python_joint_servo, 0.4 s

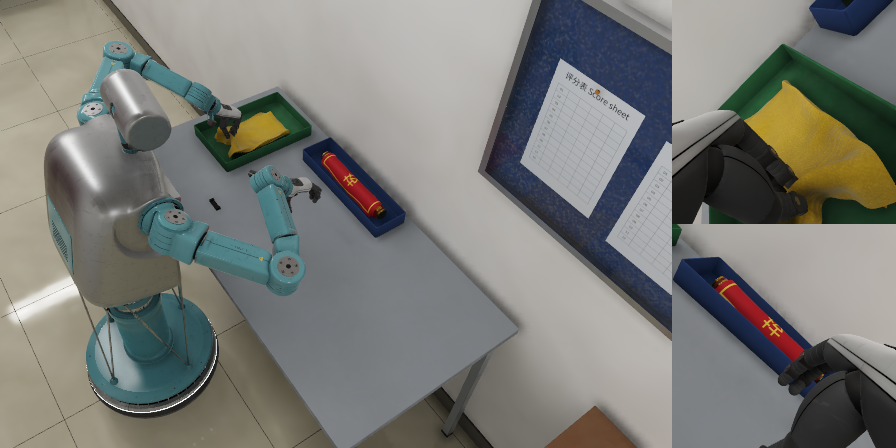R joints 80 51 -66 130 41 -89 70, 525 -188 892, 11 0 -99, 99 0 11, 69, tips 15 5 124, 21 89 126, 4 89 126. L joints 105 62 -105 121 50 -64 72, 529 263 825, -4 0 -100, -100 -2 4, 0, tips 14 -33 125, 19 -48 125, 3 -46 125. Torso joints 193. Base. Camera -172 -1247 2324, 40 50 -77, 82 -57 5
right.servo_j([1.399, 0.889, -1.160, 2.261, 0.708, -1.559, 1.222])
right.gripper.move(0.069)
right.move_thumb(0.015, 0.005, 0.124)
right.move_index(0.021, 0.089, 0.126)
right.move_middle(0.004, 0.089, 0.126)
left.servo_j([1.830, 1.084, -1.831, 2.108, 0.870, -1.109, 1.252])
left.gripper.move(0.000)
left.move_thumb(0.014, -0.033, 0.125)
left.move_index(0.019, -0.048, 0.125)
left.move_middle(0.003, -0.046, 0.125)
torso.move(0.193)
base.move(0.000, 0.000, 0.000)

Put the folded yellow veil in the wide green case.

right.move_thumb(0.015, 0.004, 0.124)
left.servo_j([1.812, 1.090, -1.877, 2.131, 0.817, -1.086, 1.301])
left.gripper.move(0.001)
left.move_thumb(0.015, -0.034, 0.123)
left.move_index(0.021, -0.060, 0.126)
left.move_middle(0.004, -0.059, 0.125)
